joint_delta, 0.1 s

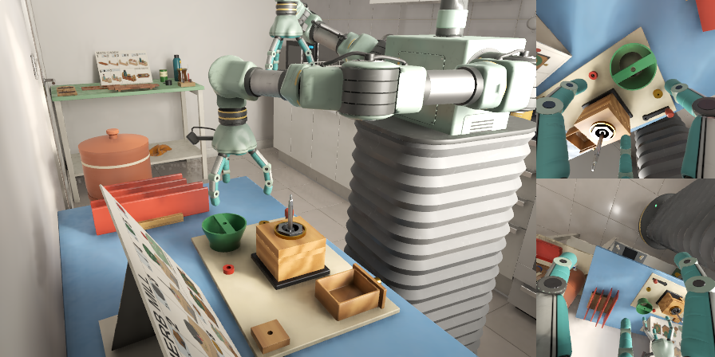R joints 132 67 -94 124 -109 139 100, 314 -323 376, 0 0 -100, 0 100 0, 142, tips 0 -82 147, 71 41 147, -71 41 147. L joints 92 8 -93 68 -121 109 -61, 572 8 166, -2 1 -100, 7 -100 -1, 120, tips 0 68 146, 59 -34 147, -59 -34 146. Torso joints 412. Base. Camera 794 777 513, -33 -86 -38, -93 36 0

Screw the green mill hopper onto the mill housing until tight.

R502500497501503497502500 L442431522377451475610501t500500500i500500500m500500500 B500500500
